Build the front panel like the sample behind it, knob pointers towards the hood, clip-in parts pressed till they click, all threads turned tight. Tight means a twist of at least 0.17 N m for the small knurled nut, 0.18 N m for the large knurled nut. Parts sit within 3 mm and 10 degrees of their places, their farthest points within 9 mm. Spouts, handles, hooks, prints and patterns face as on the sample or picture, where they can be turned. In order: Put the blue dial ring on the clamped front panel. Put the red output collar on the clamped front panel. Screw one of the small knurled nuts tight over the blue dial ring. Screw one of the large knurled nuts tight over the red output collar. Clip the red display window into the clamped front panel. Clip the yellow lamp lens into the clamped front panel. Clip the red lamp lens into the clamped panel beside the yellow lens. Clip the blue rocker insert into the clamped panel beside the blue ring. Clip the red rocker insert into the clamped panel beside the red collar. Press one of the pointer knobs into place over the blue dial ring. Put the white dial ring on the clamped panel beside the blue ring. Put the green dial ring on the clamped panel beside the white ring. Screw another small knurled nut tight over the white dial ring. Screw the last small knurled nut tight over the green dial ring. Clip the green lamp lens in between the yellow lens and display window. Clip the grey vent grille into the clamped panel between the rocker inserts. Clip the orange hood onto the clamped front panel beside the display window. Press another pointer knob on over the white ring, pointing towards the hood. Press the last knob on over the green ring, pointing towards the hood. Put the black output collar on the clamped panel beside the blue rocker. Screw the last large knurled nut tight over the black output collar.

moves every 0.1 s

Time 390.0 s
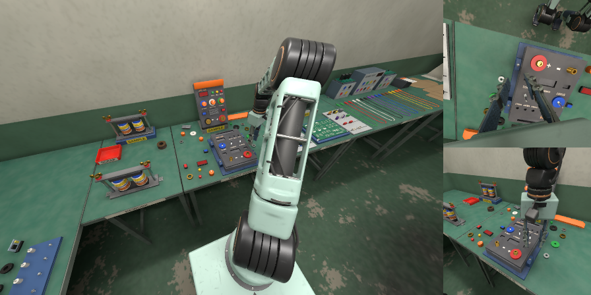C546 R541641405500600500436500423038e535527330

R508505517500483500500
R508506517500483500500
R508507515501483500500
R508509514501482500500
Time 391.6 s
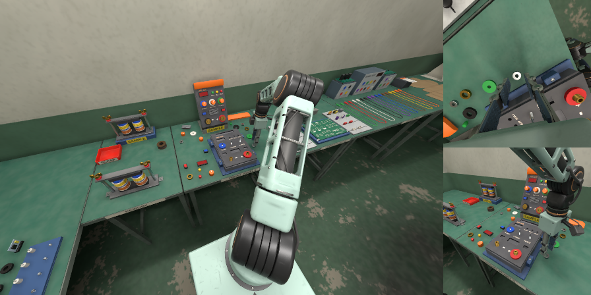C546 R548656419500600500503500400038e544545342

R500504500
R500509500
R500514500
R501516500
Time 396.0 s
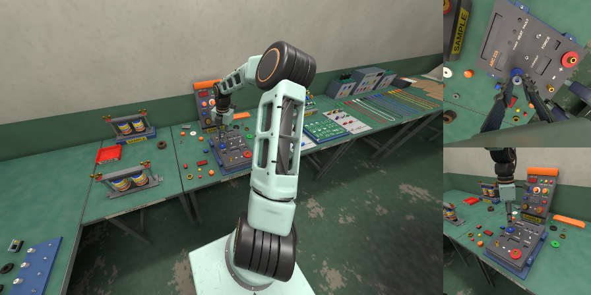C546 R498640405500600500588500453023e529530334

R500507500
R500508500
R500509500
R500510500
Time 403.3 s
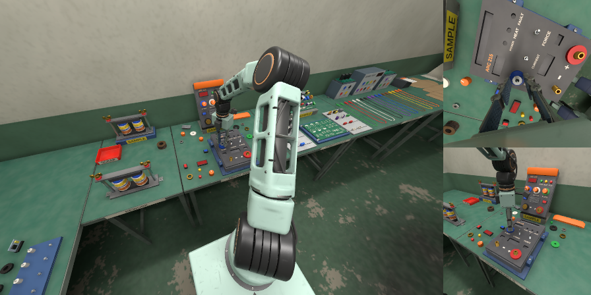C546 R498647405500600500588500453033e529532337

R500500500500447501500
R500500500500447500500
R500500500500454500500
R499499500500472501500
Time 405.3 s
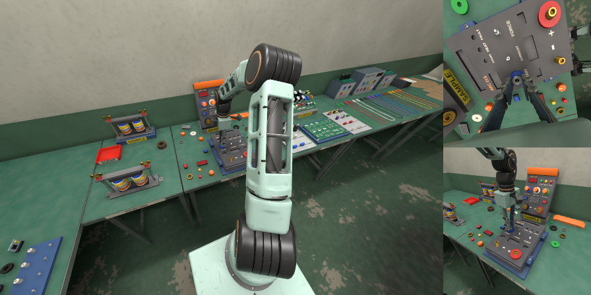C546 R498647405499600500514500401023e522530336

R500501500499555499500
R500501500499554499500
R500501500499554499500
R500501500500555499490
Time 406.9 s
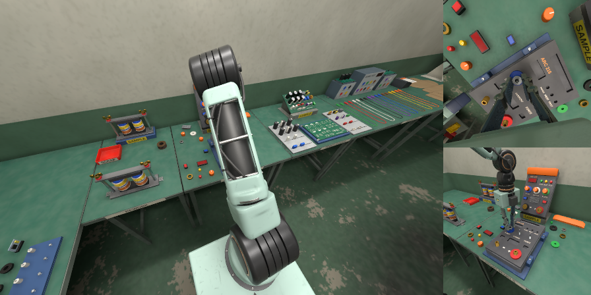C546 R497647405499600500506500600023e493530332

R502502500499554499500
R502502500499554499500
R503502500499555498500
R503502500499554498500
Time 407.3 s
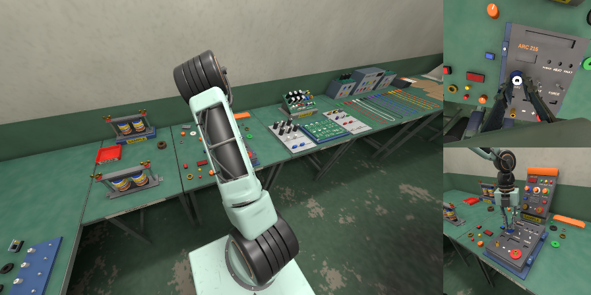C546 R497647405499600500577501564023e485533331

R503502500500553499500
R502502500500546499500
R502502500500528498500
R502501500500510499500
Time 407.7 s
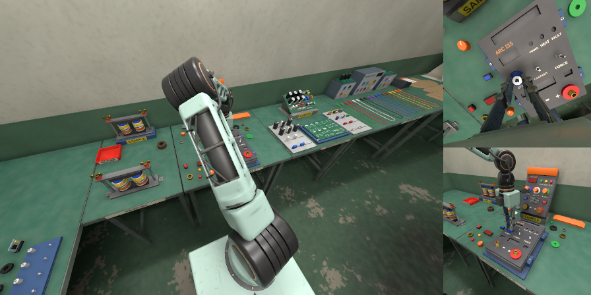C546 R497647406499600500600501505023e480536330

hold
hold
R502501500500497499511
R502501500499492499500
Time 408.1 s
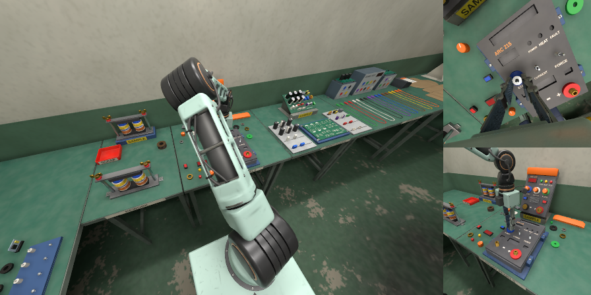C546 R497647406499600501600501504024e480536330

R502502500499476499500
R500501499500459500500
R500500499500449501500
R500500500500446501500
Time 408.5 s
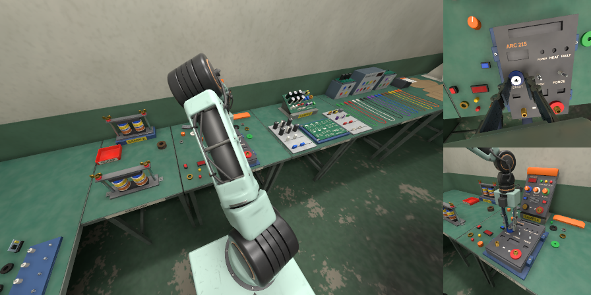C546 R498647405500600500584500555034e484534331

R500500500500445501500
R500500500500446500500
R500500500500446500500
R500500500500446501500
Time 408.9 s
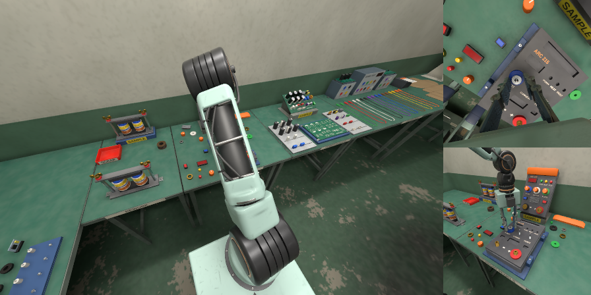C546 R498647405501600500515500599034e491531332

R500500500500447501500
R500500500500446501500
R499500500499446501500
R500500500500446501500
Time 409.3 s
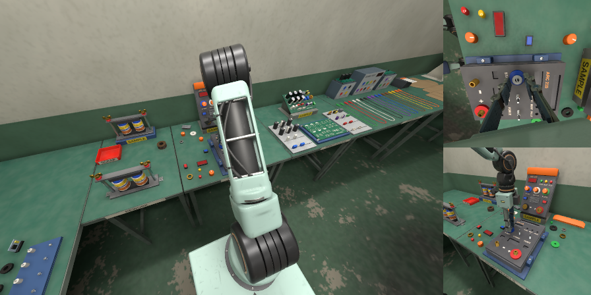C546 R498647405500600500437500578034e499529333

R500500500500446501500
R500499500500445500500
R500500500500446500500
R500500500500445501500
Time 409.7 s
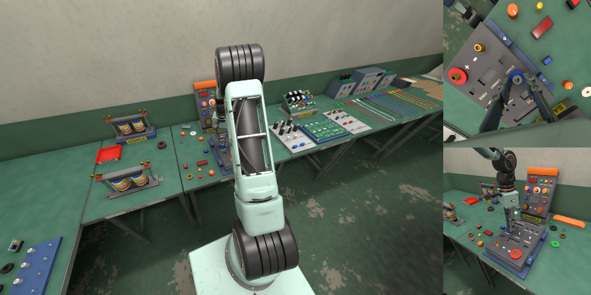C546 R498647406500600500400500506034e506529333

R500500500500446501500
R500500500500445501500
R500500499500446501500
R500500500500446501500
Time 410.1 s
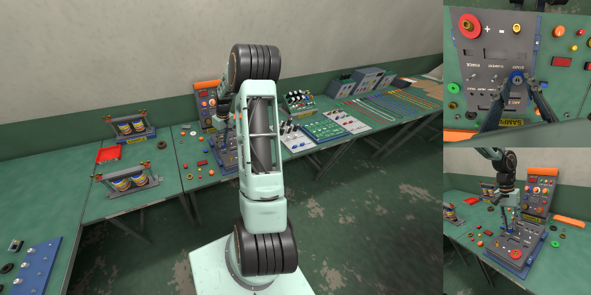C546 R498647405500600500428500430034e513529334

R500500500500446500500
R499500500500446500500
R499500500500446501500
R500500500500445501500
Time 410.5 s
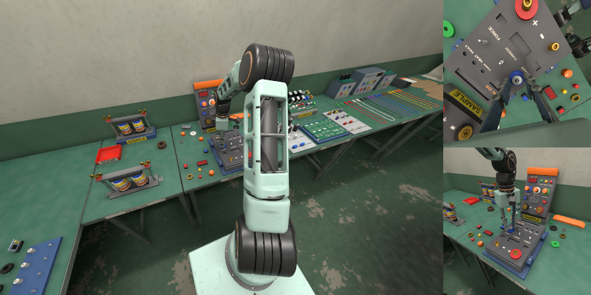C546 R498647405500600500502500400034e520530336

R501500500500445501500
R500500500500446501500
R500500500500445501500
R500500500501445501500
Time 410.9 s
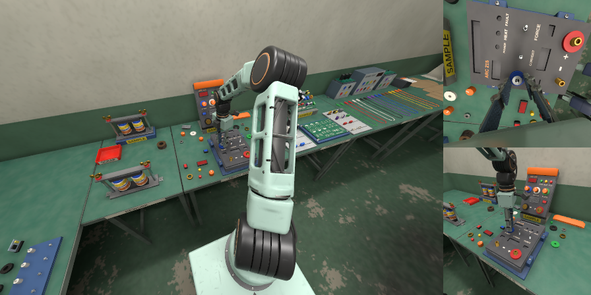C546 R498647405500600500576500435034e528532337

R500500500501446501500
R500500500500446500500
R499500500500449500500
R499500500500453501500
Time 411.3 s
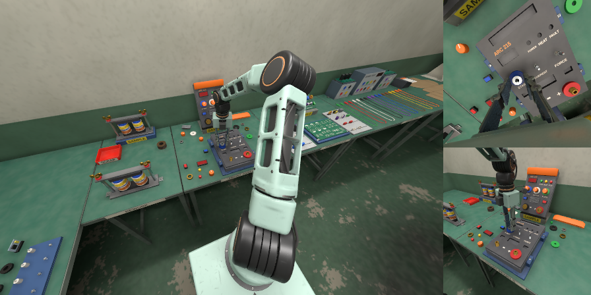C546 R498647405500600500599500511034e534535338

R500500500500472501500
R501500500
hold
hold
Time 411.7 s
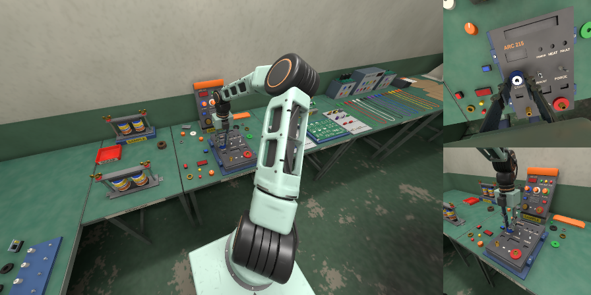C546 R498647405500600500593500536034e537536338

R500500500500503500481
R500500500500508500500
R500500500500523500500
R499501500500540499500e490495498
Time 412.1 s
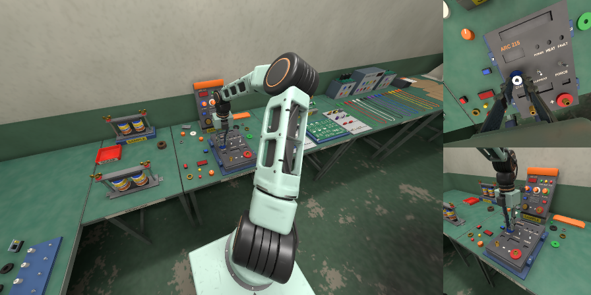C546 R498647405500600500598500519024e535535338

R500501500500550499500
R500501500500554499500
R500501500499555499500
R500501500499554499500
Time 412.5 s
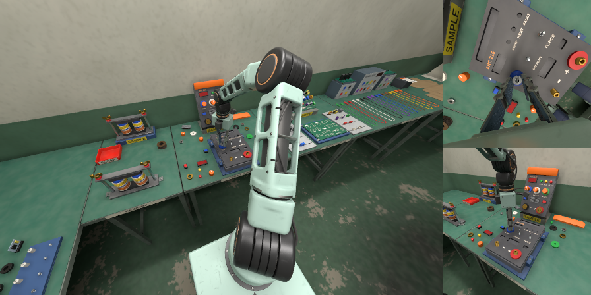C546 R498647405500600500582500443023e529532337

R500501500500554499500
R500501500500554499500
R500501500499554499500
R500501500499554499500
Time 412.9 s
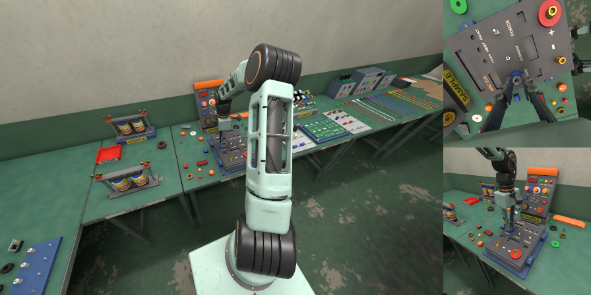C546 R498647405499600500513501401023e522530336

R500501500499554499500
R500501500499554499500
R500501500499555499500
R501501500499554499500
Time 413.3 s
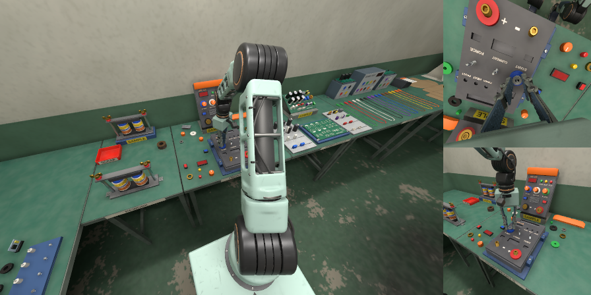C546 R498647405500600501436500423023e514529334

R501501500499555499500
R501501500499554499500
R501501500500555499500
R501502500500555499500
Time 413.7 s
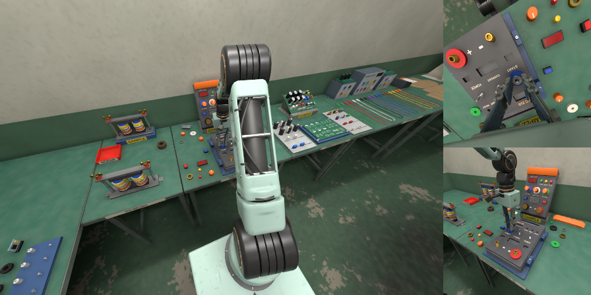C546 R498647405500600500400500497023e507528333

R501502500500554499500
R501502500500554499500
R501502500499554499500
R501502500499554498500
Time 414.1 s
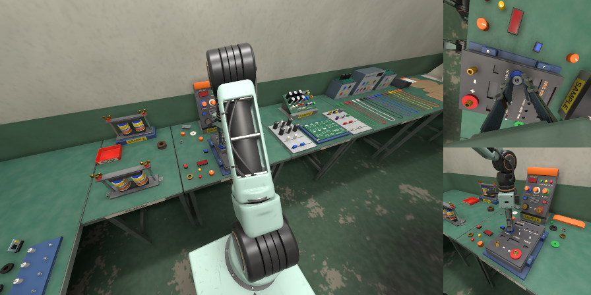C546 R498647405499600500430499571023e500529333

R501502500500554498500
R502502500500554498500
R502502500500554499500
R502502500500554499500
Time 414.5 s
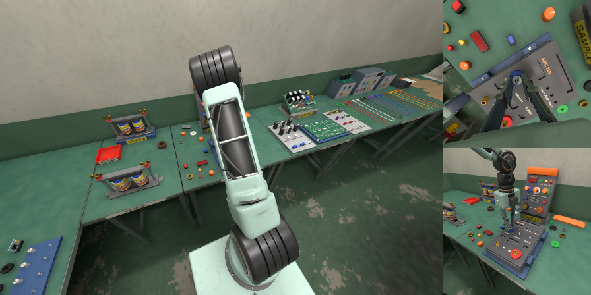C546 R498647405499600500505500600023e493531332

R502502500499555499500
R502502500499555498500
R502502500499555498500
R502502500500554499500
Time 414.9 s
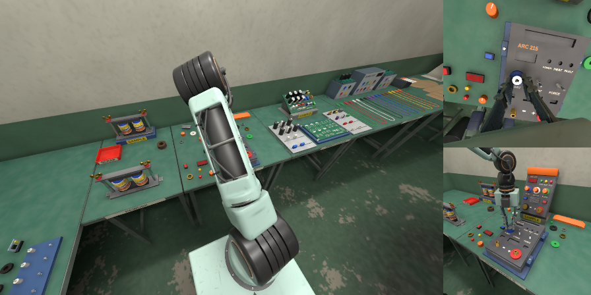C546 R498647405499600500578501563023e485534331

R502501500500551499500
R502501500500546498500
R502501500500528498500
R502501500500509499500
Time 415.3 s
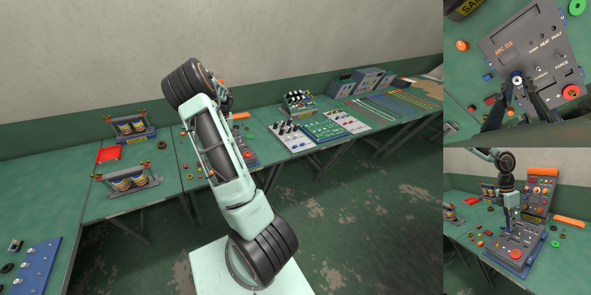C546 R497647405499600500600501506023e480536331

hold
hold
R502501500500497499510
R502501500500492499500
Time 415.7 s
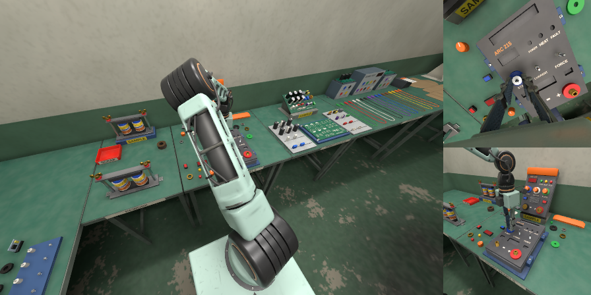C546 R498647405500600500600500506028e479537331

R502501500500476500500
R500501500500459500500
R500500500500450500500
R499500500500446500500
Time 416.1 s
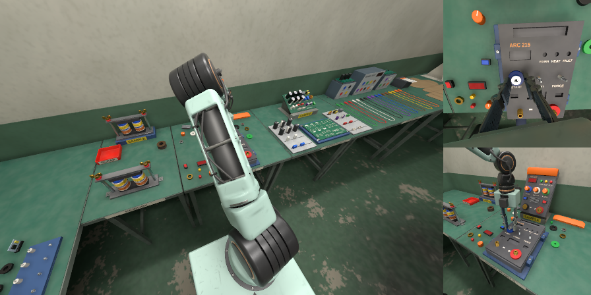C546 R498648405500600500578500563033e484534331

R500500500500445501500
R500500500500445501500
R500500500500445501500
R500500500500447500500
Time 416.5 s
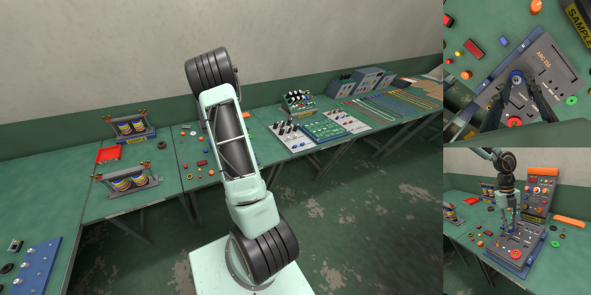C546 R498648405500600500505500600033e492531332

R500500500500447500500
R499500500499445501500
R499500500499445501500
R500500500500446501500
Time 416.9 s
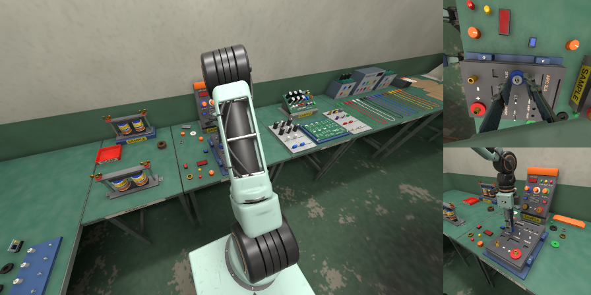C546 R498648405500600500430500571033e499530333

R500500500500445501500
R500500500500445501500
R500500500500446501500
R500499500500446501500
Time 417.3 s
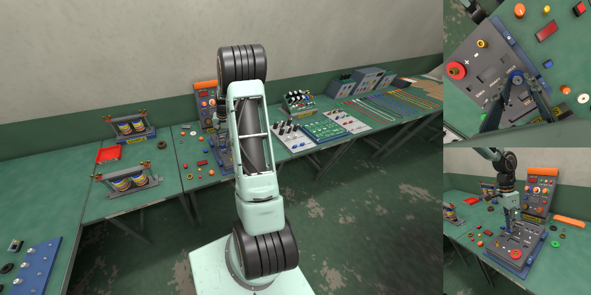C546 R498648405500600500400500496033e506529334

R500500500500446501500
R500500500500446501500
R500500499500446500500
R500500500500446500500
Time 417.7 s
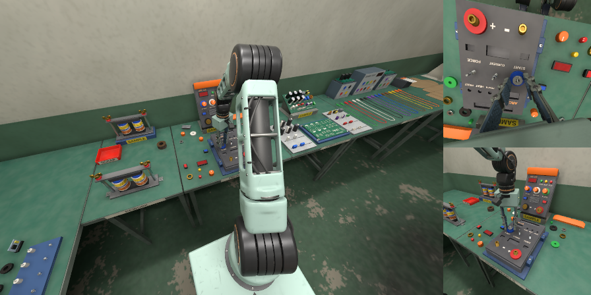C546 R498648405500600500428500430033e513529335

R499500500500446501500
R500500500500445501500
R500500500500446501500
R499500500500445501500
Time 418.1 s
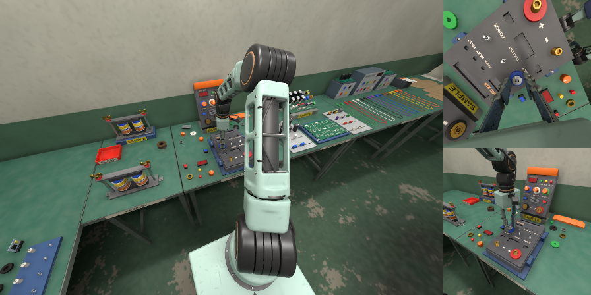C546 R498648405500600500514500401033e520530336

R500500500500446501500
R500500500500446501500
R500500500501446501500
R500500500501446501500
